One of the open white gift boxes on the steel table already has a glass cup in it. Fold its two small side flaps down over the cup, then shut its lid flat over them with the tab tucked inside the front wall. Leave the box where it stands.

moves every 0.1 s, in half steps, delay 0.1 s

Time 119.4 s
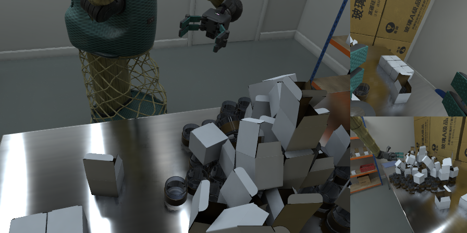C542 R520595452446506416416489553112e464511522

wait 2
R496504495503500499500
R491512484506500499500e495500497
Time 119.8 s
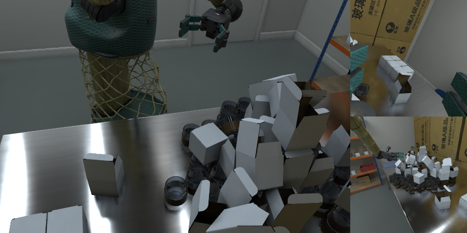C542 R520595452446507416416489553112e464511521

R483520474509498501500e494498498
R477528466513498502500e491498496
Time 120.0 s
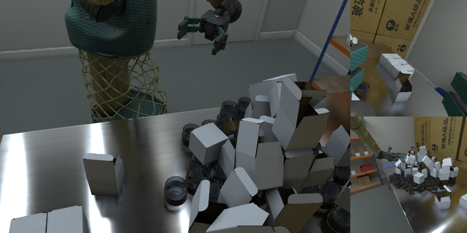C542 R518598449447509416416487552112e464511521

R470534458517498499500e486498493
R465542452520496499500e482496491
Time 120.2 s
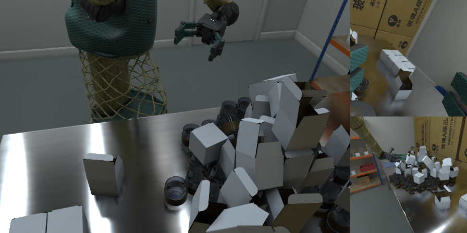C542 R515602444447515416415484551112e462511520

R458548448523494498500e479496488
R451554443525494495500e475496488
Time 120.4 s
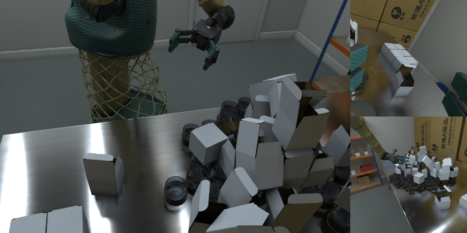C542 R510607438449522417414480548112e460510519

R445558442528494495500e473498487
R440562443529494493500e471498486
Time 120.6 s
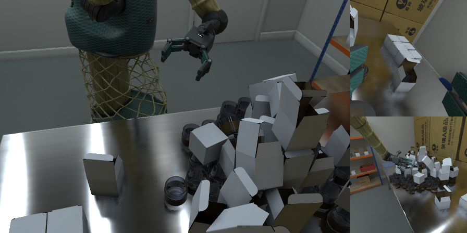C542 R504614431451531419413477544112e458510518

R436566445530494491500e470496484
R434566448530492491500e467496485
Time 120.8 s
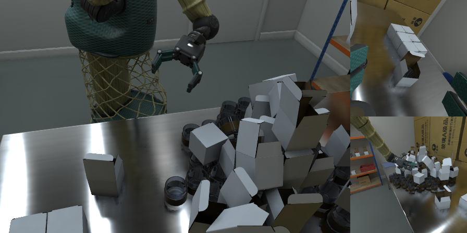C542 R499619426453539421412475541112e456510517

R431564452529490488500e464496485
R430562458529490486500e464496485
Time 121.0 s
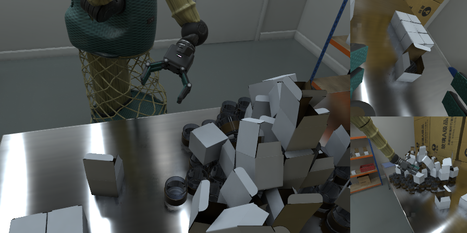C542 R490629419458551425409474533112e452510514

R431560466527490485500e464498485
R432558472526490483500e464500485
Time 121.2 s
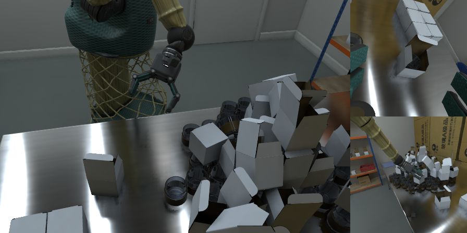C542 R482635415464561430407476527112e448509513

R435552475523490484500e466500487
R440544479521492483500e467498488
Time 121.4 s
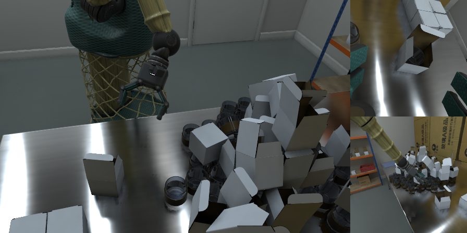C542 R474642412470569434405480522112e445510512

R445540485518492483500e469498489
R449534490514492483500e472500488
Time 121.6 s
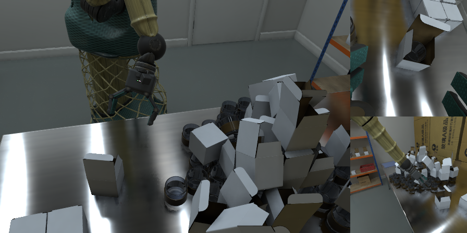C542 R468646410477575439403485518112e441510510

R452528492511492483500e474500492
R458522494510492485500e478500493
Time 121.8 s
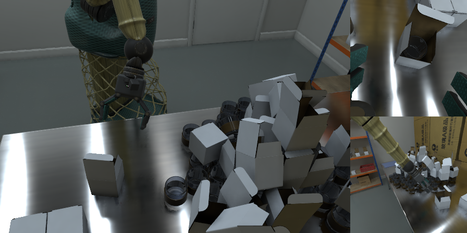C542 R463650409484579441401490514112e439509509

R465518495509494487500e481500492
R471514497507496490500e483500493
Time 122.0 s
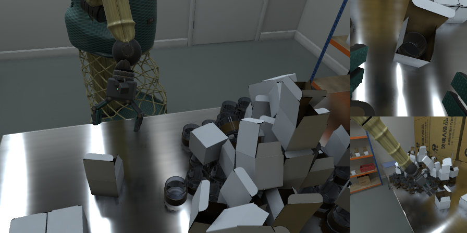C542 R459652408490582444401495511112e437509509

R477510499506496492500e486502496
R486506500502498494500e489500498
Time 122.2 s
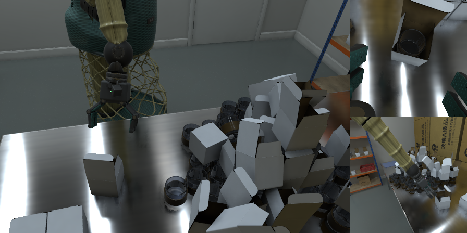C542 R456654408493584445400498509112e435510508

R493504500501500496500e494500498
R497502501501500498500e498500499
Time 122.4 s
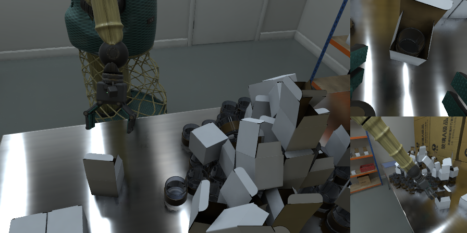C542 R455654408495584446400500509112e434510508

hold
R499498502
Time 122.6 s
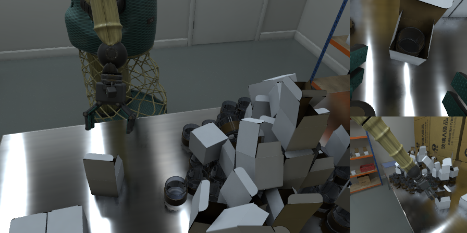C542 R455654408495584446400500509112e434510508

hold
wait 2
R501512467504498501500e472520462
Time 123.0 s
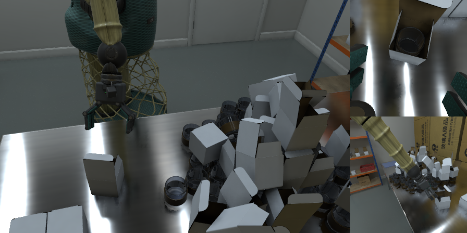C542 R455654408495584446400500509112e434510508

R500526432510498499495e441542427
R497538418513498499500
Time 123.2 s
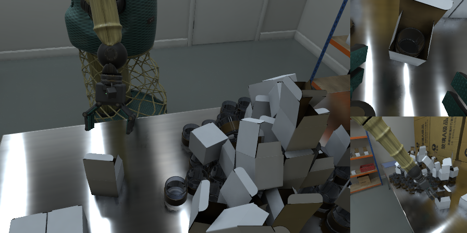C542 R455655403495585448400499508112e427514500

R496536423511498498495
R499530434510498499500
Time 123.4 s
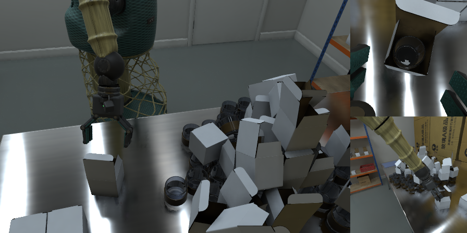C542 R454660394496588453400499508106e416521490

R500526447510498499474
R502510472
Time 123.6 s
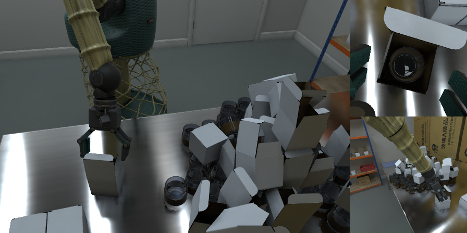C542 R454664387496590457400499507103e408529483

R501490498500500500460
R502482511498500499500
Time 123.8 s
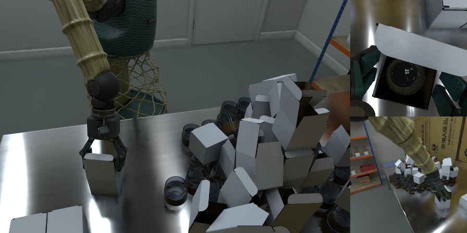C542 R454665384497591459400500507077e407529483

R504488512498500499467
R502498508
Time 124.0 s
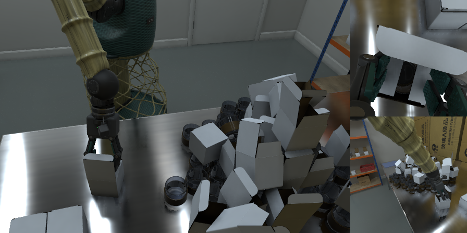C542 R453663385497591458400500507053e407528484

R501504503500500500483
R500510500
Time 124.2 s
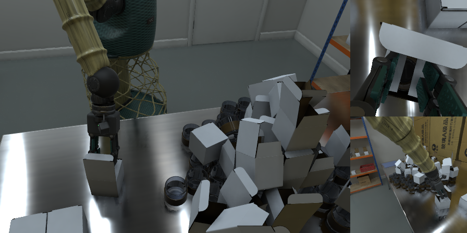C542 R454663386497591458400500507033e407528483

R498516496
hold
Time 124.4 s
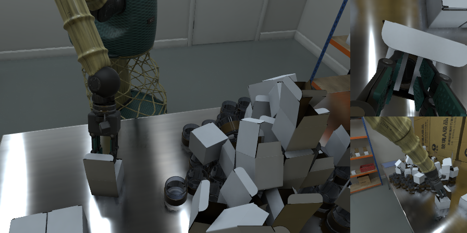C542 R454664386497591458400500507027e407529482

R501502503
R501498506
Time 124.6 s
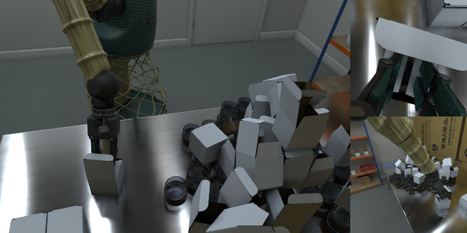C542 R454666385497591458400500507027e408529482

hold
hold
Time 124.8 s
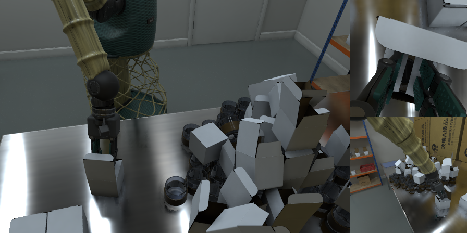C542 R454665386497591458400500507027e408529482

hold
hold
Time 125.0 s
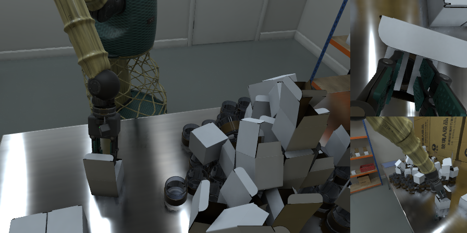C542 R454665386497591458400500507027e408529482

hold
R501496503
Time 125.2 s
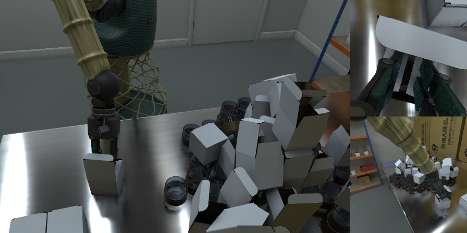C542 R454666386497591458400500507027e408529482

R501496503
hold
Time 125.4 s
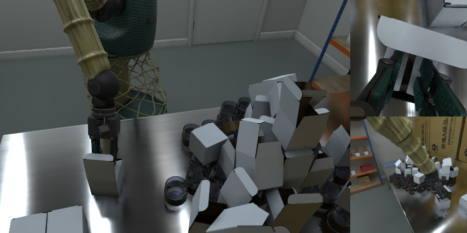C542 R454665386497591458400500507027e408529482

hold
R503478521498524489509
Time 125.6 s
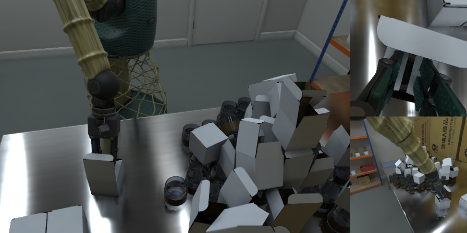C542 R454665386497591458400500507027e408529482

R502460540498550477513
R503454536498558474500
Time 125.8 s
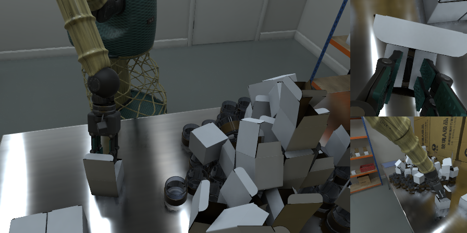C542 R454662390497591458404509525040e412523488

R503462524498558474505
R504470512499556473500
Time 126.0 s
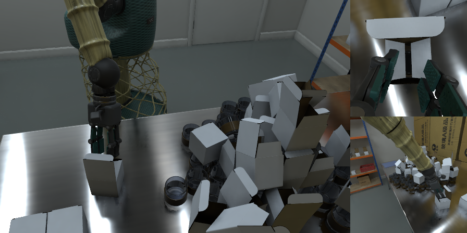C542 R454657393497590457413519546045e416519492

R499478504501556474504
R496480499501558474500
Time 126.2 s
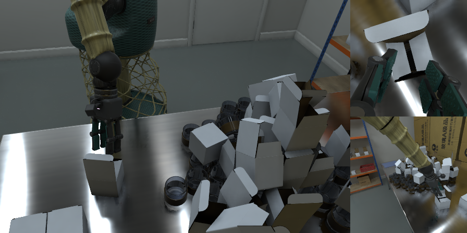C542 R454655393497591458427527563049e419518494

R501478503499558473500
R502472504498558474500
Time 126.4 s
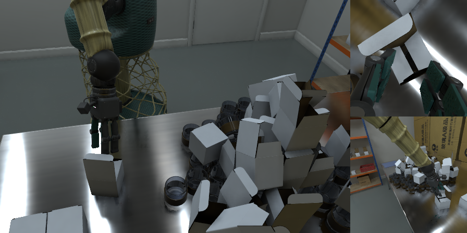C542 R454653393497591458447534577049e422516497

R502474501498558474500
R501476496499556473500
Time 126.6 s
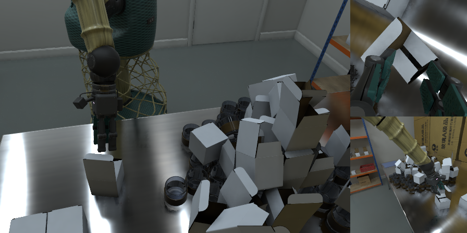C542 R455649394497590458469539586049e426514499

R496484488500554476500e510496507
R496488473499542480500e509504494
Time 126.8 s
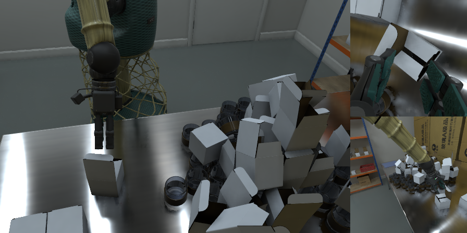C542 R454648392497591458492542591049e427514500

R500492461499528487500e505514482
R499504451499514494500e500524468
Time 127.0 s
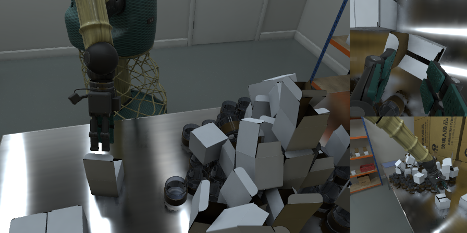C542 R454647388497591458505542591049e427515498

R497518450e498530463
R498530474e506522473
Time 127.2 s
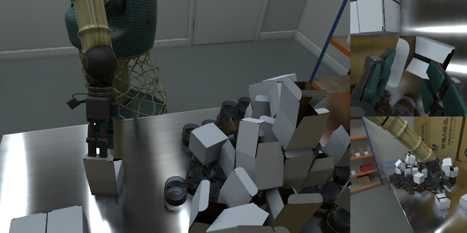C542 R454649382497591458506542591049e427519494

R500534507e515512488
R501526534500500500500e517498504
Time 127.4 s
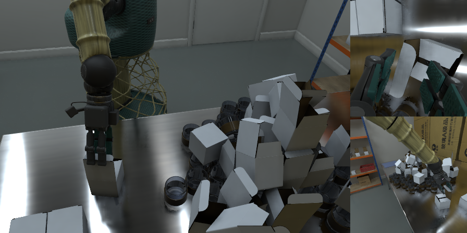C542 R453653382497591458506542591049e428520492

R504520548503500499497e515492513
R504524548504500501500
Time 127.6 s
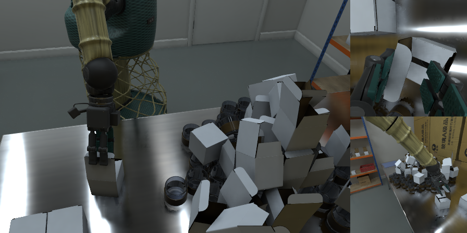C542 R454656387497591459507541591047e430519494

R504532541506500499493
R501536527506500499500
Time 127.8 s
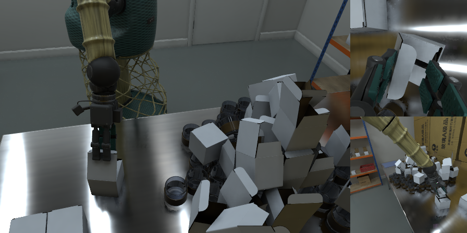C542 R454659392497592460507540592040e432519494

R499532516504500501500
R501516510
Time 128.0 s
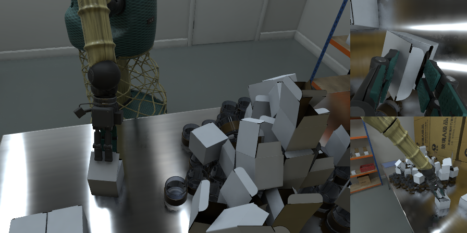C542 R454663393497592462506538592040e433520493

R501504506
hold
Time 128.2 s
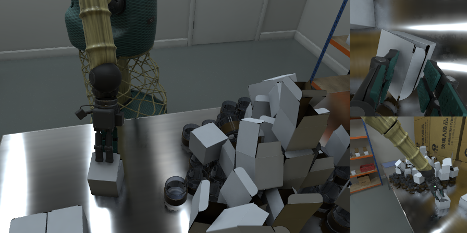C542 R454664394497592462506538592040e433520493

hold
hold
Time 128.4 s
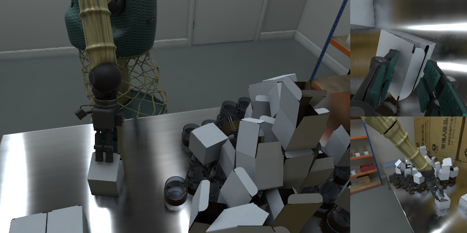C542 R454664394497593462506538592040e433520493

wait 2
R500502500501500498500
R501506498
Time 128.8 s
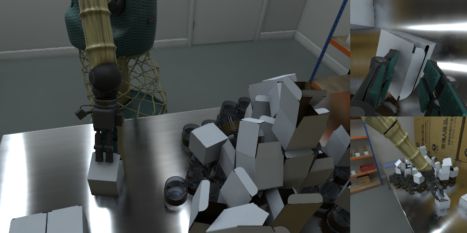C542 R454664394497593462506538592040e432521492

hold
hold
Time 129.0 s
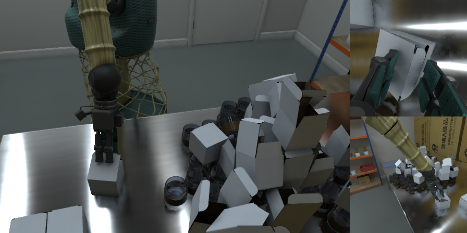C542 R454665394498593463507537593040e432521492

R501498503500500500479
R499498502
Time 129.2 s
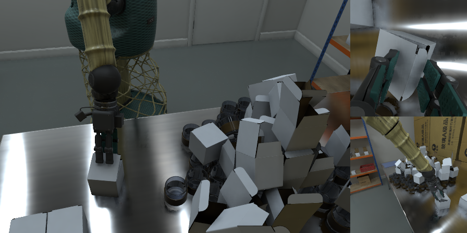C542 R454665394498593463507537593040e432521492

hold
hold
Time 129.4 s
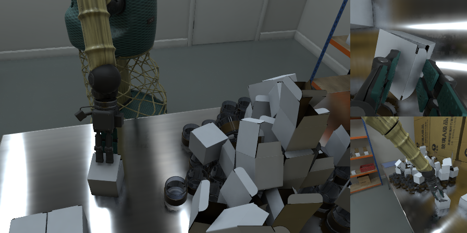C542 R454665394498593463507537593021e432521492

R502500501500500500497
R502502501
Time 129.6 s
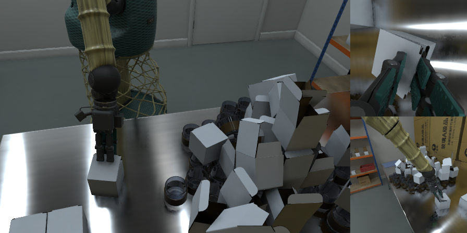C542 R454665394498593463507537593018e432521491

hold
R500502500
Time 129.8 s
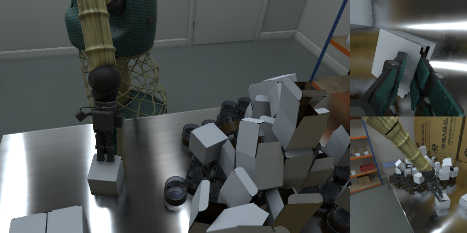C542 R454665394498593463507537593017e432521491

hold
hold
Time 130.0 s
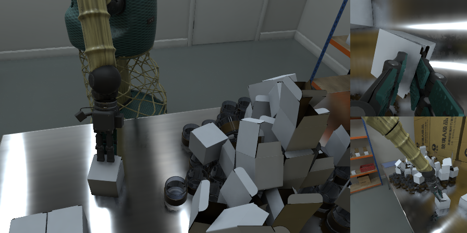C542 R454665394498593463507537593017e432522491

hold
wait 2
R500502500
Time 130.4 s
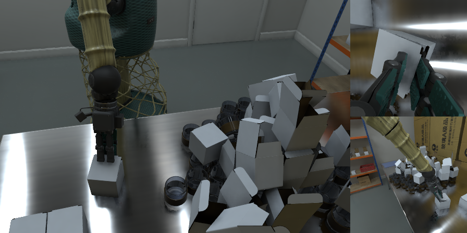C542 R454665394498593463507537593017e432522491

hold
hold
